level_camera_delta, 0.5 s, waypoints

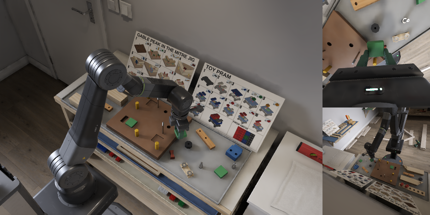R 81 1077 788, 0 100 0, 29 0 -96, 45. Base. Camera 1226, 0 75 66, 100 0 0

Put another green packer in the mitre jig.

R410488526500437501490 B500500500
